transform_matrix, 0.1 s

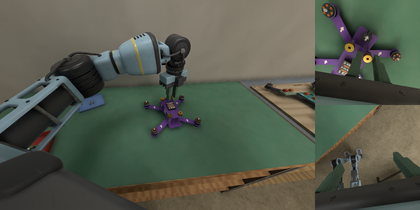R 366 -339 205, 0 0 -100, 0 -100 0, 110. L 604 91 75, -1 -1 -100, 82 -57 0, 25. Base. Head 19 44. Camera 216 27 386, 68 24 -69, 33 -95 0
right matrix: 1.000 0.000 0.000 0.366 0.000 -1.000 0.000 -0.339 0.000 0.000 -1.000 0.205; gripper: 0.110
left matrix: 0.570 0.822 -0.007 0.604 0.822 -0.570 -0.007 0.091 -0.009 -0.002 -1.000 0.075; gripper: 0.025
base: 0.000 0.000 0.000
head: 0.332 0.761

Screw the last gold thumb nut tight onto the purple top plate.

left matrix: 0.092 0.996 -0.003 0.604 0.996 -0.092 -0.009 0.091 -0.009 -0.002 -1.000 0.075
